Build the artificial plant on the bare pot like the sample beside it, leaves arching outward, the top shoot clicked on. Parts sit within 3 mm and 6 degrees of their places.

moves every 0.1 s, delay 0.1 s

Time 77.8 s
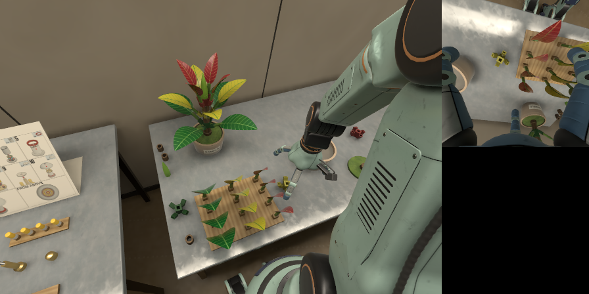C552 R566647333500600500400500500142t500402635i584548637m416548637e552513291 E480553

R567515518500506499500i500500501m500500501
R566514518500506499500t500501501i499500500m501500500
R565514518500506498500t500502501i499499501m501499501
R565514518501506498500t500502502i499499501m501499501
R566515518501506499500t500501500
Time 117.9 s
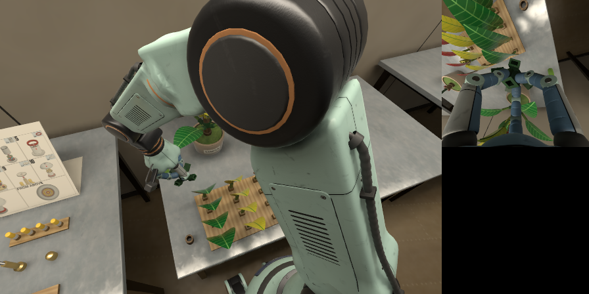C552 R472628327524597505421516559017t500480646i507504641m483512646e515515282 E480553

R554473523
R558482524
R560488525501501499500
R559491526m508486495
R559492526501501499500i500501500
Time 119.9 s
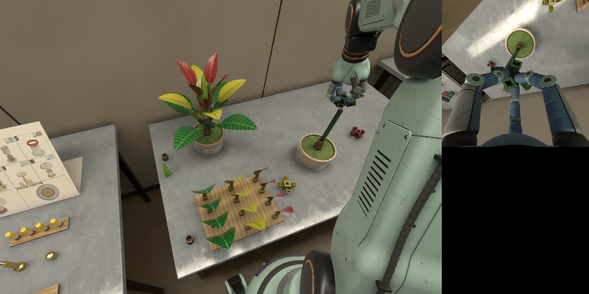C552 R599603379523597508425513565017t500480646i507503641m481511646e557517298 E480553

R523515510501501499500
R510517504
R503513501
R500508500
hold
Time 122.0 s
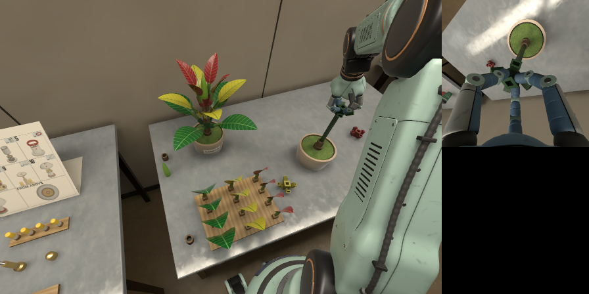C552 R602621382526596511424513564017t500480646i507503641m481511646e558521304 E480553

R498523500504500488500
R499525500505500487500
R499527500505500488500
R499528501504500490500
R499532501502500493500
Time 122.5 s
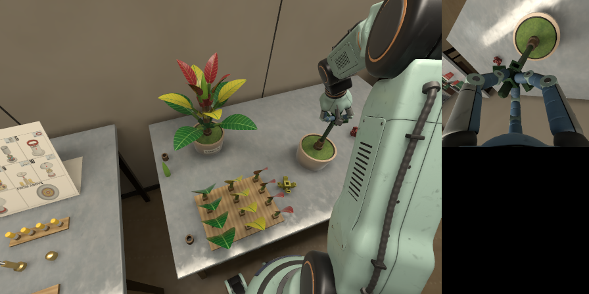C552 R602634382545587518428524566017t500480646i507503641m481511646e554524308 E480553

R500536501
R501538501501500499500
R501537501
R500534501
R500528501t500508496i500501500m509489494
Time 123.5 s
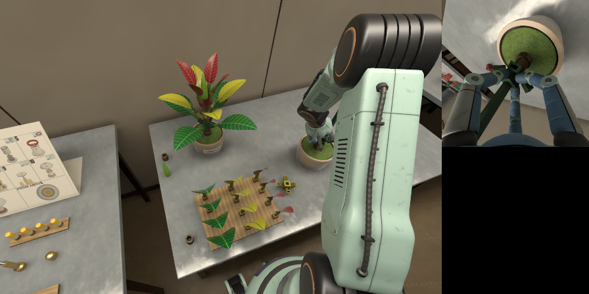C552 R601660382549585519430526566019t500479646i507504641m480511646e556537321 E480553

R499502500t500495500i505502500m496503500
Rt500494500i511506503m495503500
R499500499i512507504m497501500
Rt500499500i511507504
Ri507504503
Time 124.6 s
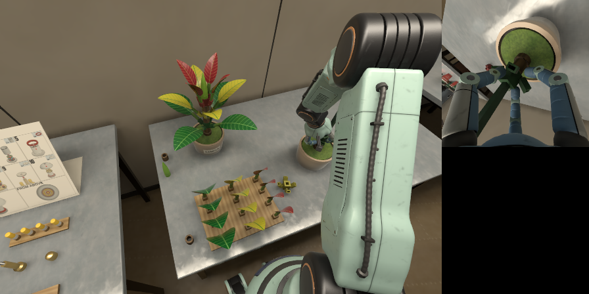C552 R599658381549585519430525566038t500473646i523514646m476514646e554534319 E480553

R469485488513524506500t500503500i498499500m502498500
R467492489516531508500t500502499i497498499m503498499
R467496489518535508500t500502501i500499501m502499501
R467498489519536508500t500502499i497498499m503499499
R468498489518536508500t500502501i499499501m502499501
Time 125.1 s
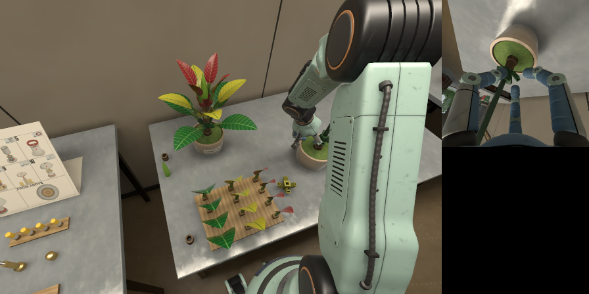C552 R582652376549586518471497596031t500476646i520512646m480512646e545528313 E480553

R467498489519536509500t500502499i496498499m503498499
R467498489519537509500t500502501i499499501m502499501
R467498488518537508500t500502499i497498499m503498499
R466497489518538508500t500503501i499500501m501499501
R466497489519538508500t500502499i496498499m503498499
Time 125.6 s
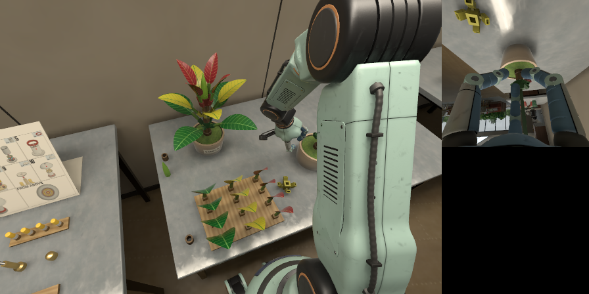C552 R564651369547587515540464584024t500479646i517509646m483510646e537525310 E480553

R467496488518538507500t500502501i499500501m501500501
R467495488518538507500t500502500i496498499m504498499
R468495489517536507500t500501501i501500501m500500501
R472495490515532506500
R478495492512526504500
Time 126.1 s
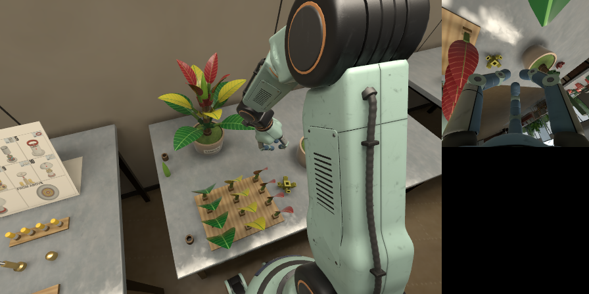C552 R546648363545588512585453524019t500482647i515508646m485508646e530523305 E480553

R485497495508517503500
R490498498505511502500
R496499499
hold
R500500500500500500500
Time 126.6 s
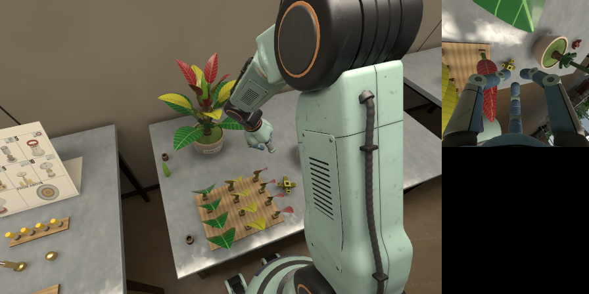C552 R540647361545589511589455498020t500482647i516509647m485509647e528523304 E480553

hold
R500500500
B498496500
B496489499
B493481499
B490475498
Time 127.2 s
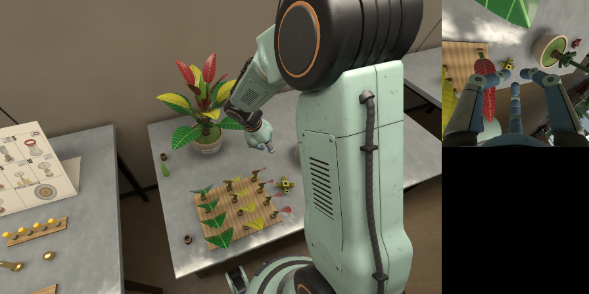C552 R541647361545588511589455498020t500482647i516509647m485509647e529523304 E480553

B488470498
B487468498
B487468498
B489471498
B490475498
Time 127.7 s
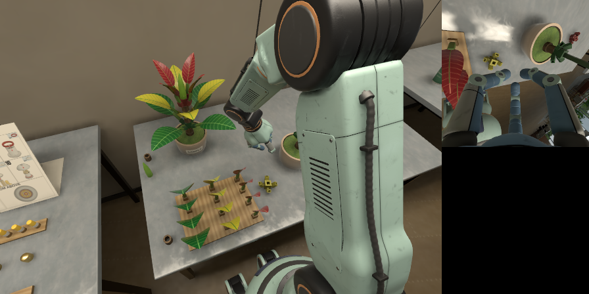C552 R540647361545589511589455498020t500482647i516509647m485509647e528523304 E480553

B492481499
B495488499
hold
hold
hold
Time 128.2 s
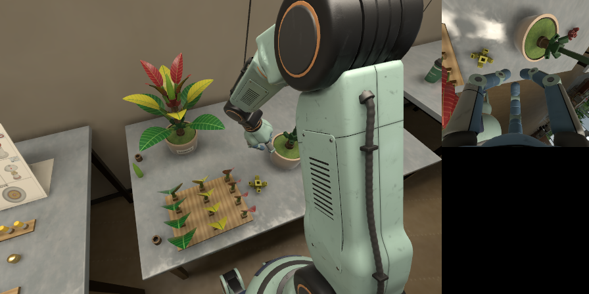C552 R540647361545589511589455498020t500482647i516509647m485509647e528523304 E480553

hold
hold
hold
hold
R484502497500502499500
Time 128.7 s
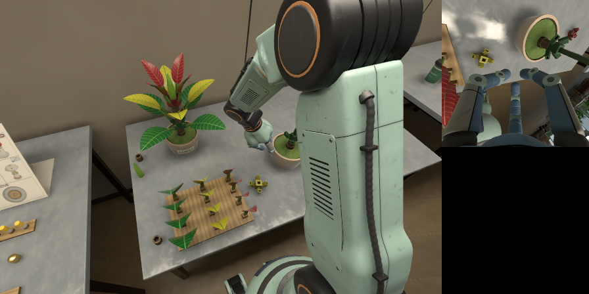C552 R540647361545589511589455498020t500482647i516509647m485509647e528523304 E480553

R466504493501503497500
R448506489501504496500
R438507486501505495500
R433506483501504494500
R432504482500502494500
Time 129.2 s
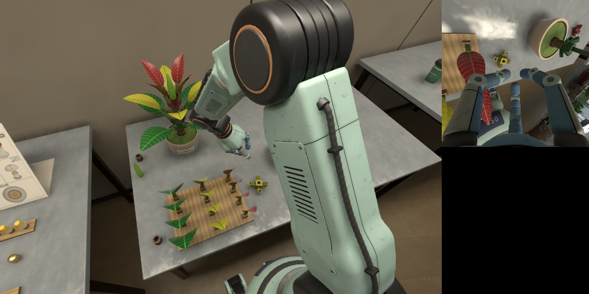C552 R513649355553584509585447490020t500482647i516509647m485509647e511530305 E480553

R433502480499501494500
R434500478498500494500
R435498477497498494500
R436497476497497494500
R435497475497497494500
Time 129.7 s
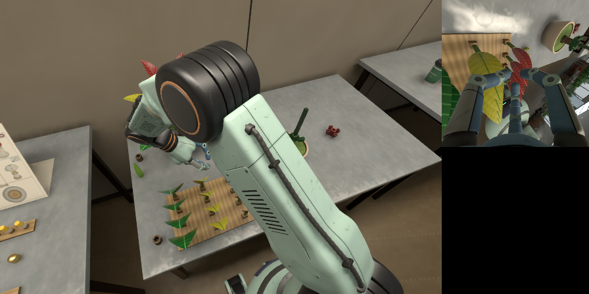C552 R477649343563577508578437494020t500482647i516509647m485509647e489542300 E480553

R436497475496497494500
R436500475496497493500
R438505475497497493500
R444517477498498495500
R453530480499499496500
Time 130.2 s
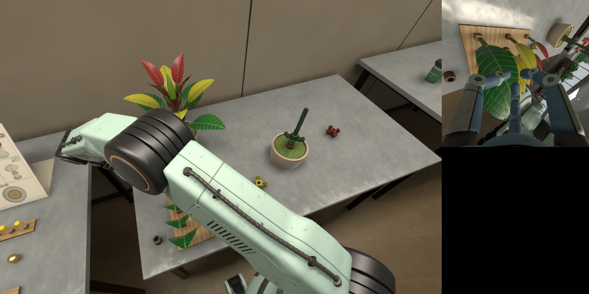C552 R443651330572570507570428501020t500482647i516509647m485509647e468568292 E480553

R475547487501501498500
R495559494502503500500
R509554502502502501500
R514542507502501501500
R513529507
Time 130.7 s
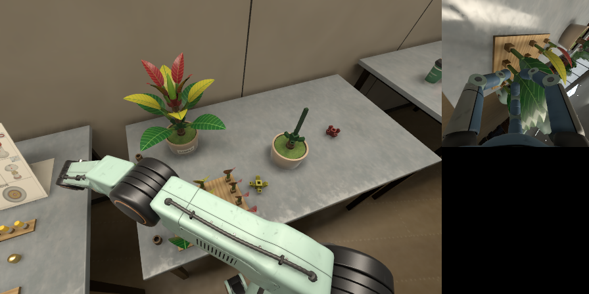C552 R440676327573568507568427498020t500482647i516509647m485509647e463591292 E480553

R509517505
R505507503
hold
hold
hold
hold
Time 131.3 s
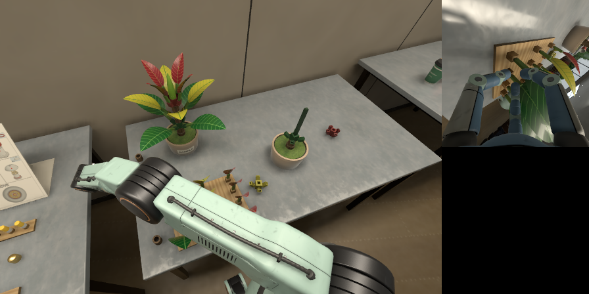C552 R442681329573568507569427497020t500482647i516509647m485509647e463592293 E480553

R509507505499499500500
R517514509499498501500
R518513510
R514508507t500505500i495498500m505498500
R509504504
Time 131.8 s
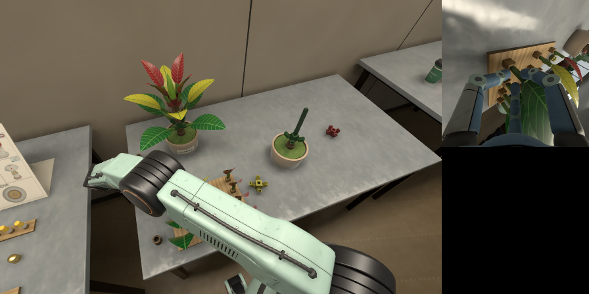C552 R449686332572569507569428499019t500483647i516508647m485509647e465590296 E480553

R504502502t500506500i495497500m505497500
Rt500506500i495497500m505497500
R501500500t500505500i499499500m501499500
Rt500501500i497499499m502499499
Rt500504497i492496495m507496495
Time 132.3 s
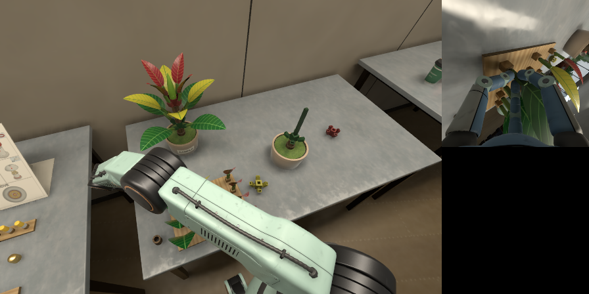C552 R451686333572569507569428499009t500489648i512506648m489507648e466589297 E480553

R500499501t500505497i490495495m509495495
Rt500507497i489495495m510494495
Rt500507497i489496495m510495495
Rt500508496i488496494m511495494
R501498499i487496493m512494493
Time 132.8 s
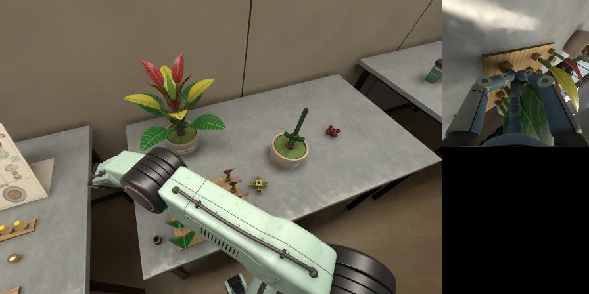C552 R450686333572569507569428499005t500491646i510504647m490505647e466589297 E480553

R501487499499499500500t500509495i486495492m514494492
R502474499497497499500
R508463498489489497500
R513456497479479495500t500505497i486495492
R516452497472472494500
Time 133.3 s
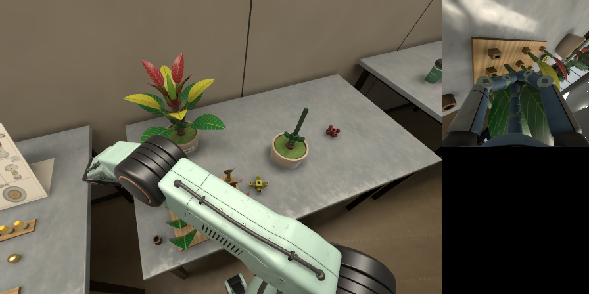C552 R454671332573568509565428523001t500494644i509504646m491504646e468574296 E480553

R518452497469469493500
R519453498468468493500
R520455498467468492500t500504499i485496492m515495492
R523460499467469491500
R525464500465468491500
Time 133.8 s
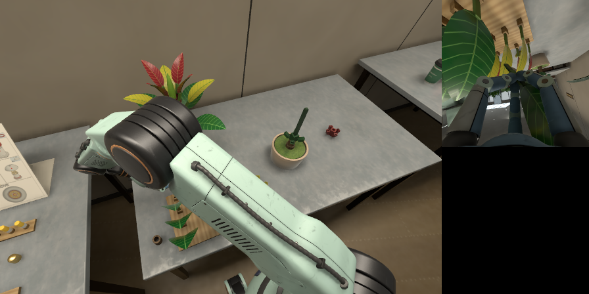C552 R465646331575565513522457587001t500495645i509504646m491505646e477551293 E480553

R528470502465469491500
R531476503465469491500
R534482503465470491500
R536486504465470491500
R538490506464470490500
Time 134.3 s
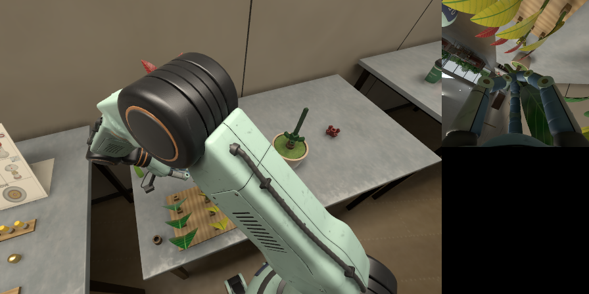C552 R483634332577562515464522591001t500495645i509505646m491505646e489536292 E480553

R539493506464470490500t500502498i484496491m515495491
R541494506463470490500
R540494505463470490500
R540495505463471490500t500502499i485496492m515496492
R539497506463471489500
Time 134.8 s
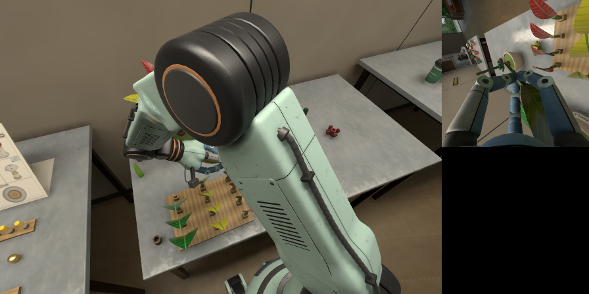C552 R504631335578560517438574526001t500494644i509505646m491505646e500527292 E480553

R539500507463470488500t500502500
R538503507463471488500
R537507507463471487500
R537511507463471487500t500501499i484496491
R536515507463471486500m516496492
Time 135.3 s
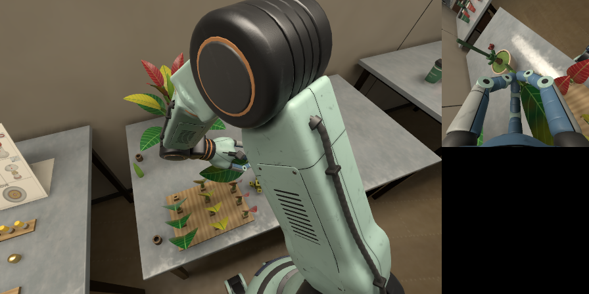C552 R525633339581555521465573442001t500494645i509505646m491505646e508525295 E480553

R535517508463472484500
R534519508463472483500t500501500i484497492
R533521508463473483500
R532520507464475484500
R532520507465477484500i484497491m516497491
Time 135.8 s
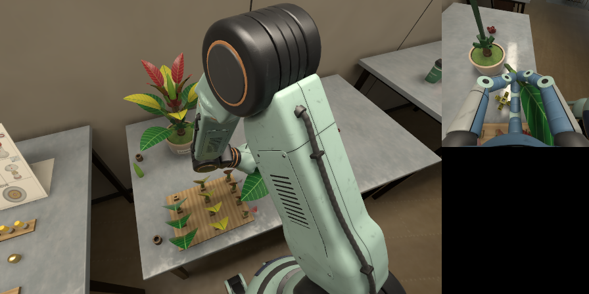C552 R544643343584547527522517404002t500494645i509505646m491505646e509532306 E480553

R527516506470481485500
R521513505476485488500
R515509503483489492500
R509506502490493495500
R504502501496497497500
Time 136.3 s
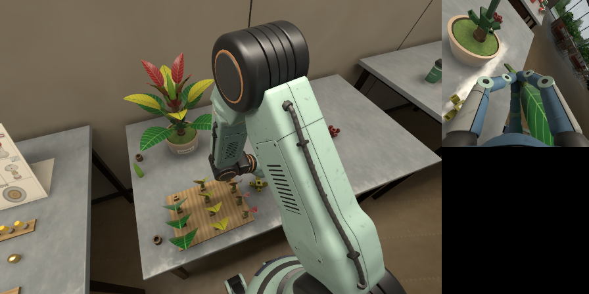C552 R555650345585542531544473415001t500494645i509505646m491505646e510538313 E480553

hold
R500500500500500500500t499500500
hold
B501500500
B506495500
B515487501
B523479501
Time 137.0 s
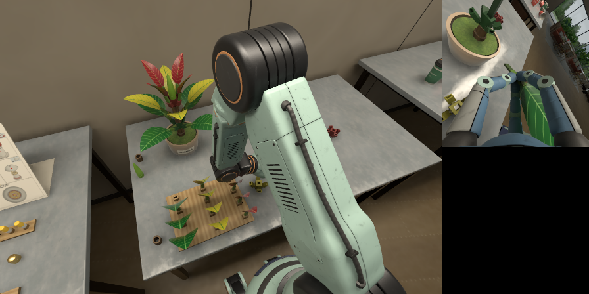C552 R555649346586541531544472415002t500494645i509505646m491505646e512538316 E480553

B526476501
B524478501
B516486501
hold
hold
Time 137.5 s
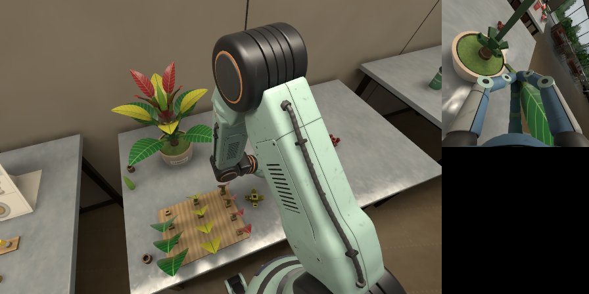C553 R555650345586542531544471415002t500494645i509505646m491505646e510539312 E480553

hold
hold
hold
hold
hold
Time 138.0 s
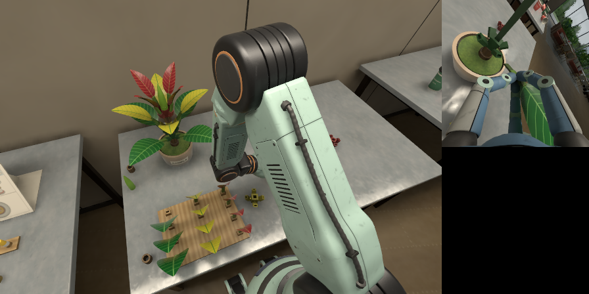C552 R555650345586542531544471415002t500494645i509505646m491505646e510539313 E480553

R503505505
R507509510
R506509511
R503506507
R502503503
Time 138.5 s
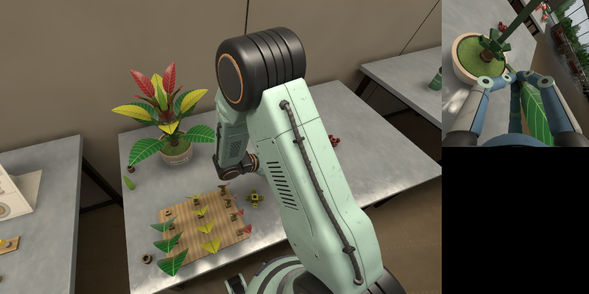C552 R557653349586541531544471415002t500494645i509505646m491505646e511542317 E480553

hold
R500500500
hold
hold
R500500501499498500500
R501500502499496499500
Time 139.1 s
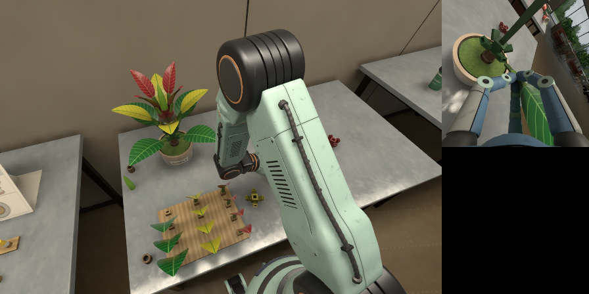C552 R557653350585542531545471415002t500494645i509505646m491505646e512542317 E480553

R501500503499496499500
R501500503499496499500
R502501502
R503502501500499499500
R502502501
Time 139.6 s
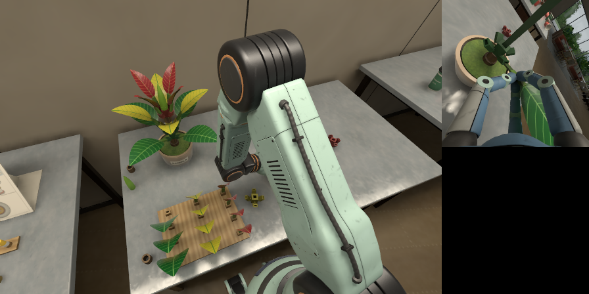C552 R558654351584541536549469419002t500494645i509505646m491505646e512543318 E480553

R502502501
R502502500
hold
R501501500
R502502500
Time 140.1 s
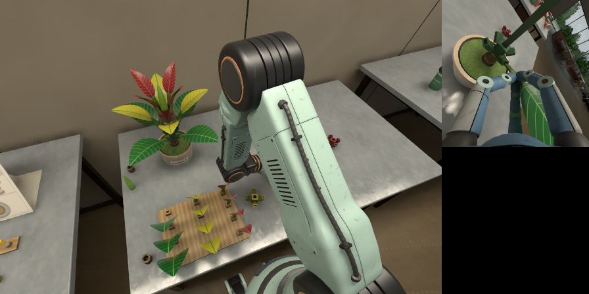C552 R559654351584540536549469419002t500494645i509505646m491505646e512543319 E480553

hold
R501501501
hold
hold
hold
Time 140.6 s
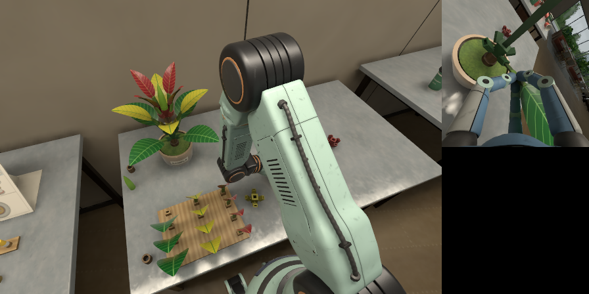C552 R560655351584540536549469419002t500494645i509505646m491505646e512544319 E480553

R500501504498501501500
R501502507495503501500
R501502509494504501500
R501502509495504501500i484496491
R502503508496503500500
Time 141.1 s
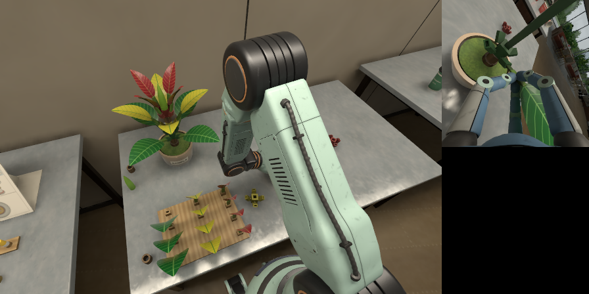C552 R560656354585544529546464419002t500494645i509505646m491505646e515544320 E480553

R503504507497502500500
hold
R500501501i488497494m512497494
R500501501500500500500i496499498m504499498
Rt500499500i501500500m499500500
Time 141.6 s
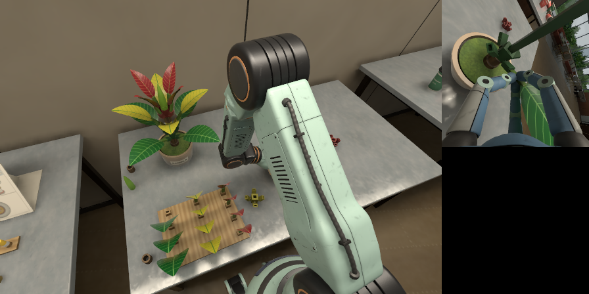C552 R561657356586545525544462419002t500494645i509505646m491505646e515545321 E480553

Rt500496500i503501500m497501500
R500500500t500494501i504502500m496502500
Rt500491501i506504500m494504500
Rt500492501i504503500
Rm497502500
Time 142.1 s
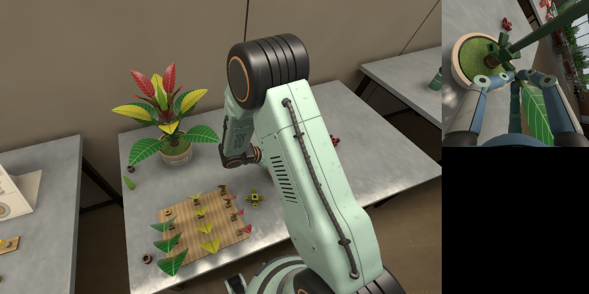C552 R561657357586545525544462419015t500486646i514508647m486508646e515545321 E480553

Rt500497501m499501500
hold
hold
hold
R489498501
R477496503
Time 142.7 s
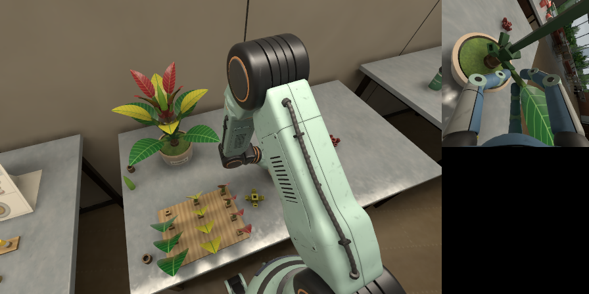C552 R560657356586545525544462419020t500482647i515509647m484509647e514545321 E480553

R464493502500501502500
R455491497500502505500
R447490488500503510500
R444490480500505514500
R442489476499507517500
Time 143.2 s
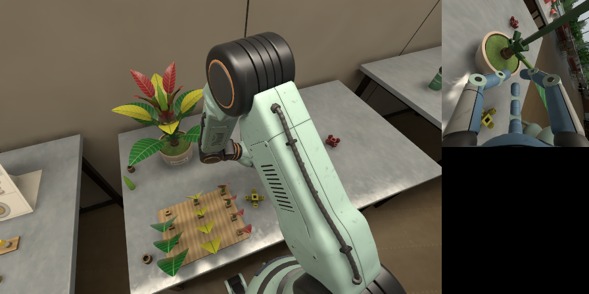C552 R537653354582553523545466417020t500482647i515509647m484509647e506539311 E480553

R441489474498508518500
R442490474498508517500
R443491475498508517500
R441490474498509517500
R442490474497509517500
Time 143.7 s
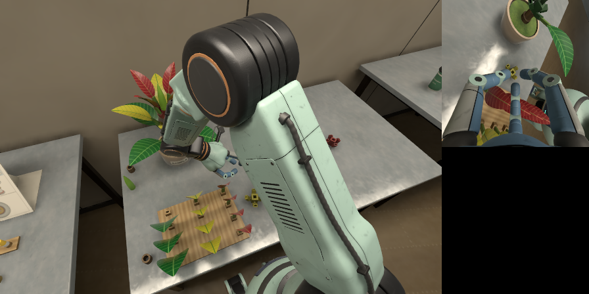C552 R505648340563576511542478412020t500482647i515509647m484509647e502530298 E480553

R443494475496509517500
R443499474494509517500
R444507474493508517500
R446515474492507517500
R451524475491505517500
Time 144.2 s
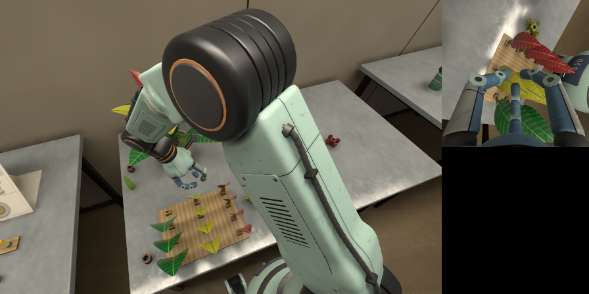C552 R473648325538592496534482408020t500482647i515509647m484509647e498529293 E480553

R455532477490504517500
R462540479489503516500
R468546482488501513500
R480547488489501508500
R491542495491501503500
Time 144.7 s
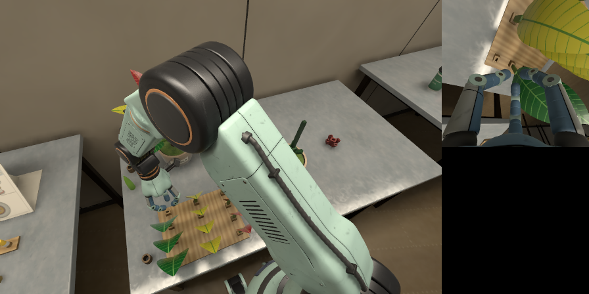C552 R451668313514596476535473410020t500482647i515509647m484509647e488543299 E480553

R498531498493501501500
R500519499496500500500
R501509500
hold
hold
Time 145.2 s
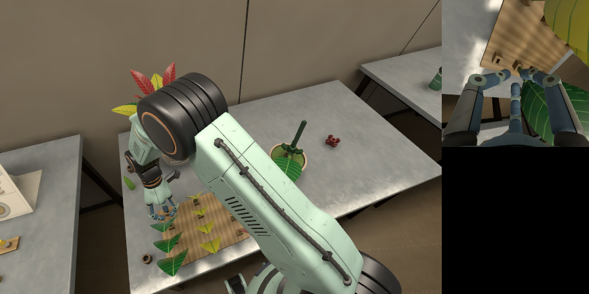C552 R450680312513594468535465413020t500482647i515509647m484509647e484551303 E480553

hold
hold
R501507497497501499500
R502514494494501498500
R503517492493501498500
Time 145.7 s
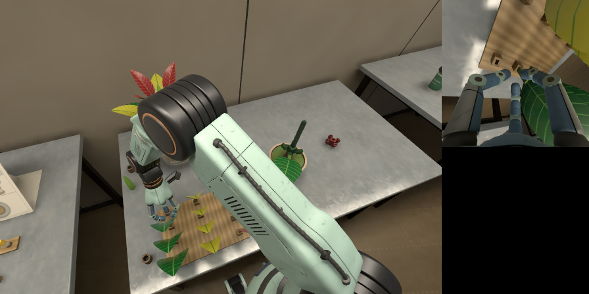C552 R450683311514592464533461414020t500482647i515509647m484509647e483555305 E480553

R503515491493500498500
R503511492495500498500
R502507494496500498500t500505500i496498500m504497500
R501504496
R501502498t500505500i496498500m504497500
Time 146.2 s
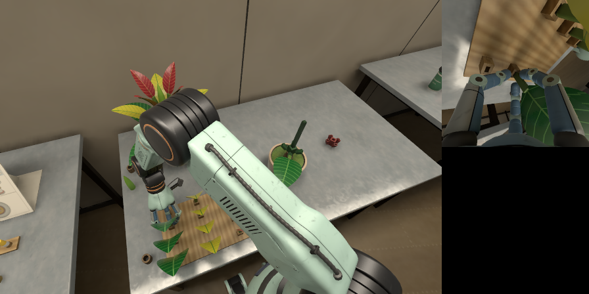C552 R452688307517588456532453418015t500485647i513508647m486508647e481561307 E480553

R501501498t500505500i495497500m501500500
R501501499499500500500t500505500i499500500
R500500499t500505500i500501500
Rt500505500
Rt500501500i497499499m503500499
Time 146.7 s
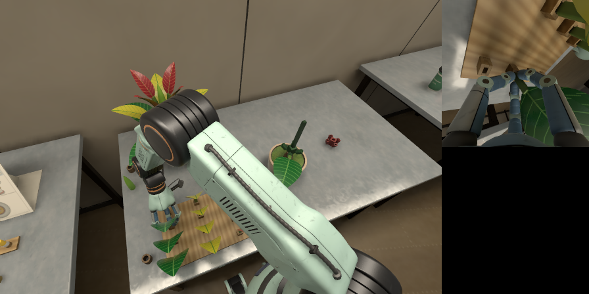C552 R452688306517588455532452418010t500492647i513507647m486507647e481562307 E480553

Rt500503498i492496497m507497497
Rt500505496i488494494m511495494
Rt500508495i486493492m514493493
R500497500t500506496
R500486500i486494492
R502472501501501499500t500504498
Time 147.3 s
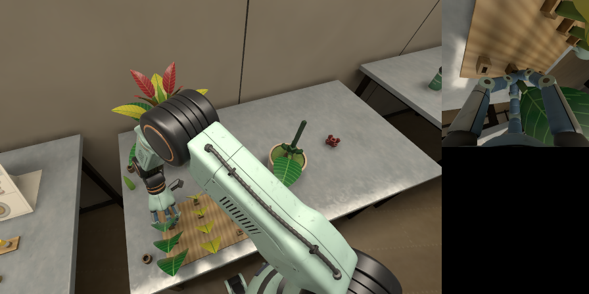C552 R452687306517588455532452418004t500496644i511505646m487505646e482559306 E480553

R508457506502505497500m513495493
R514445511503510494500
R519440515504512491500
R522437517504514490500
R524440520505516489500
